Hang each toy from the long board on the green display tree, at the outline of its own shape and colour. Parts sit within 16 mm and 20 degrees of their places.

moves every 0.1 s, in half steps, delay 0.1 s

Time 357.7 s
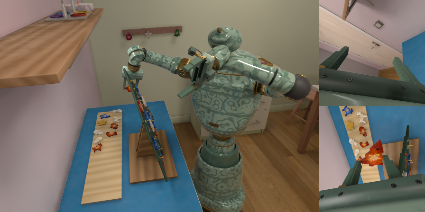C529 R452635543472595510595526519054e463603608 L512573419428515432489594533110e616590434

R586476499515466505500
R584486492517466504500
R582492484517466504500
R576500475517466504500
R568508466515466505500
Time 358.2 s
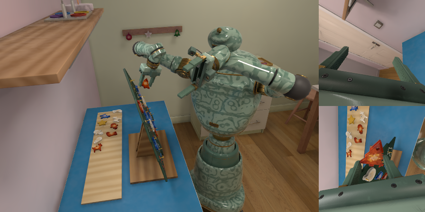C529 R474630541462592514582526551054e464593600 L512574419428515432489594533110e616590434

R562516458515466505500
R555522451517468502500
R546528441519468504500
R539534434517466504500
R535542427517466504500
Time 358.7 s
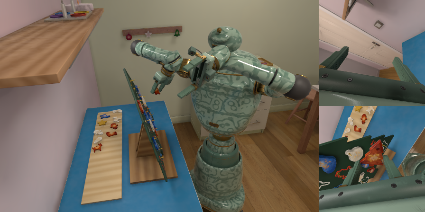C529 R488636528453587516561518577054e464584576 L512573419428515432489594533110e616590434

R530546424517468504500
R526550416518468506500
R524552413518468506500
R523554411518468506500
R523556411516470507500
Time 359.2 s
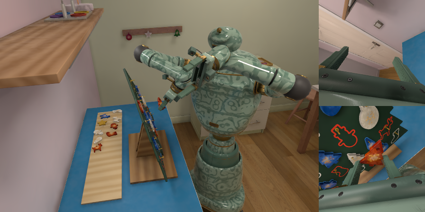C529 R495649507444581516535506593054e471585546 L512574419428515432489594533110e616590434

R523558411516470507500
R521558409516472507500
R521556411516472509500e560536421
R523556411516472509500e565542424
R523556411516472509500e571544431
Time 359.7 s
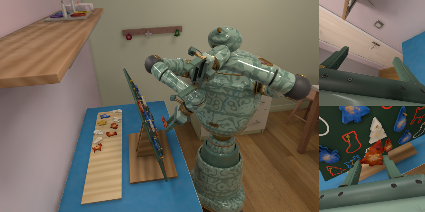C529 R501664483435574514511491599054e486592522 L512573419428515432489594533110e616590434

R521556411519472510500e576548436
R519556412519472512500
R516556416519470512500
R511552422519470512500
R507546431520470514500
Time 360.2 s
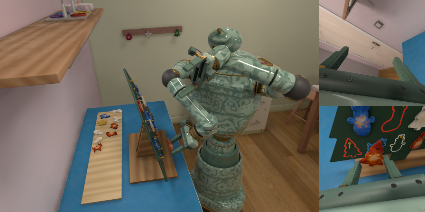C529 R506679460425565510488472595054e507605506 L512573419428515432489594533110e616590434

R502536444519472512500
R497526460517476511500e536548488
R497514478510486508500
hold
hold
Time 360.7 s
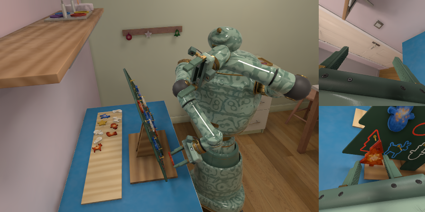C529 R506686448418557504475458587054e520618501 L512574419428515432489594533110e616590434

R500500500
hold
R492502500
R485506499
R482506500
R482506500
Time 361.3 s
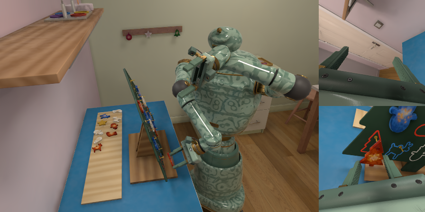C529 R504687448418557503474458587054e519619501 L512574419428515433489594533110e616590434

R482506500
R479506498
R477506497
R477506499
R484504500
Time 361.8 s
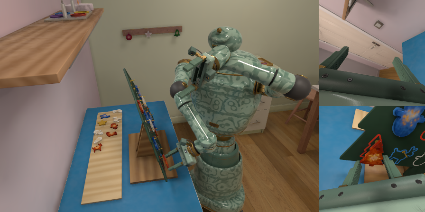C529 R498689447418557503474458587054e517620502 L512574419428515433489594533110e616590434

R492502500
R498500498
R500500500
hold
hold
R500500502500500500510
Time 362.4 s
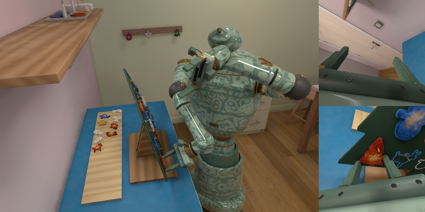C529 R496690447418557503474458587054e515621502 L512573419428515433489594533110e616590434

R500500502500500500508
hold
hold
R511496502
R527490502
R542478515499504496500
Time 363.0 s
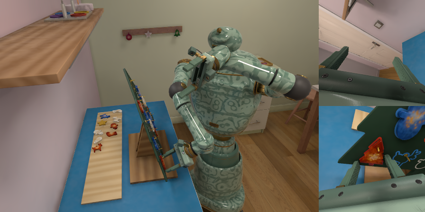C529 R497690447418557503474458587062e516621502 L512574419428515433489594533110e616590434

R549464538498508490500
R536454560495514487479
R508450574495516485500e434436527
R490448582495516485500
R481446588495516487500
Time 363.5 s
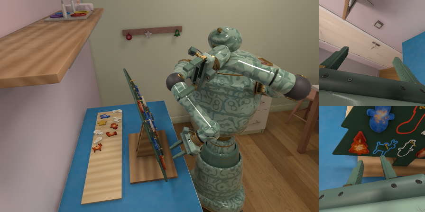C529 R505680459423564508478463590041e510608504 L513573419428515433489594533110e616590434

R482444592497516488500
R482444594497516488500
R482444594495514489500
R482444594495514489500e432462570
R484444594497514488500
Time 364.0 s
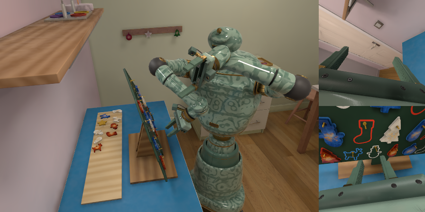C529 R500666483433573514486469594041e490592519 L512574419428515433489594533110e616590434

R486446595497514488500
R488446595495514489500
R491446596495516489500
R489446597497516486500
R484446596497516484500
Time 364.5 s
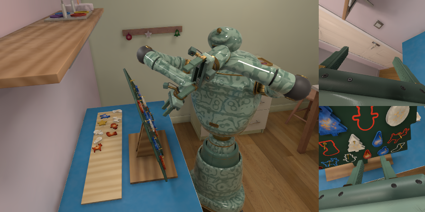C529 R497651508443580517494475597041e475584542 L512574419428515433489594533110e616590434

R480448595497516484500
R474452594497516484500
R460456589496516482500
R447460583496518480500
R433472576496518480500
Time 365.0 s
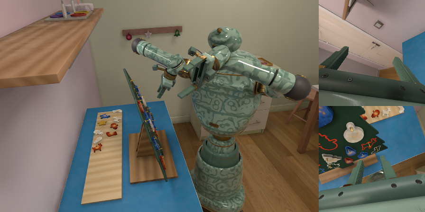C529 R490638533458588520504479598041e466582576 L512574419428515433489594533110e616590434

R422484564494518483500
R413498550494518483500e500562594
R406512539497516484500e497568568
R402526530497514486500e496566548
R402538520495514489500e497556531
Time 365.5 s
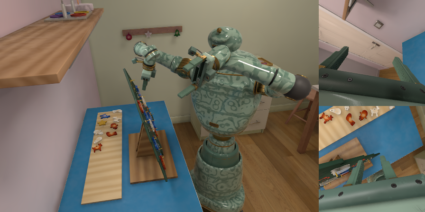C529 R469635548478595520516483597041e465596606 L512573419428515433489594533110e617590434

R405548513496514491500e496548519
R408556508496512493500e496536509
R411562503495512495500
R412566499495510497500
R416570498493510497500
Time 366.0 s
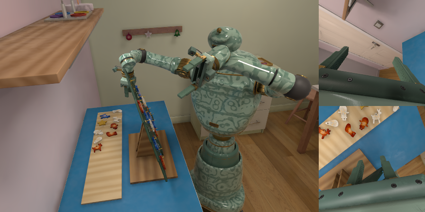C529 R444648550490598518526486595041e464607611 L512573419428515433489594533110e616590434

R419572495493510497500
R421574493493508497500
R424576490494508499500
R426578490492508500500
R426580490491510498500
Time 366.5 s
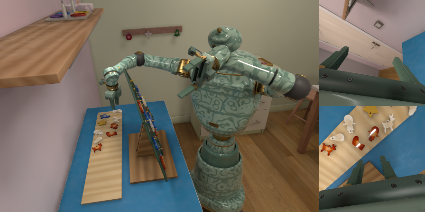C529 R423668548496599513534489593041e461611604 L512574419428515432489594533110e616590434

R428582489492510500500
R432582488492510500500
R436582490490508500500
R443576490490508500500
R453566492490508500500
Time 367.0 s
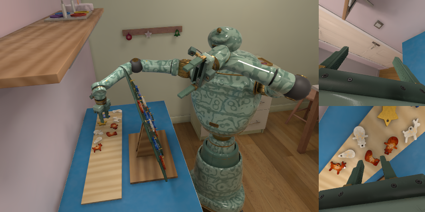C529 R404690544500600506542495591041e456617589 L512574419428515432489594533110e616590434

R466552493492508500500
R479534497494506501500
R490514500
hold
hold
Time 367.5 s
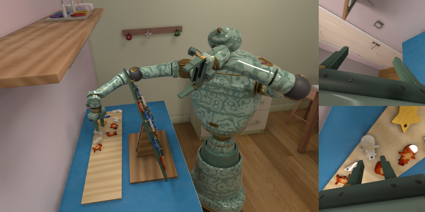C529 R396702542501600499547500588041e456626578 L512574419428515433489594533110e616590434

hold
R500500500
R500504500
R500524500
R500546500
R500548500
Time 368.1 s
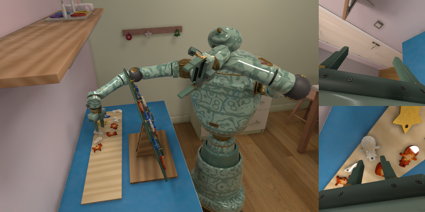C529 R396704542500600499547500588041e456627577 L512573419428515433489594533110e616590434

R502534500
R500516500
R502506500500500500460
R500502500
hold
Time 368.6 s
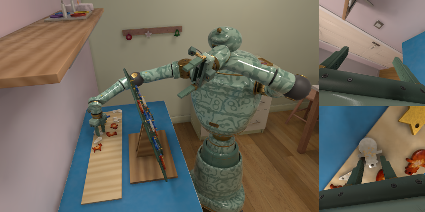C529 R396712541500600499547500588034e457633573 L512573419428515432489594533110e616590434

R500502502
hold
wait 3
R500486502
R502466502500502500500
R509436496500512500500
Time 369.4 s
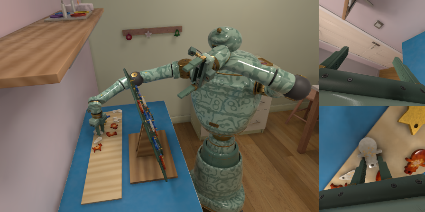C529 R396710542500600499547500588029e457632573 L512574419428515433489594533110e616590434

R521412491500524502500
R533406484500532502500
R543408482498534502500
R549410481498532502500
R555406480499532504500e508456543
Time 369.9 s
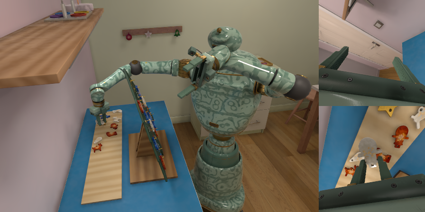C529 R404688538498600499567502574029e456618586 L512574419428515433489594533110e616590434

R557406479499530504500e511460539
R560406483499530504500e509468533
R561406487497528505500e513474532
R563408490495528505500e510478528
R566412494495528505500e512478528
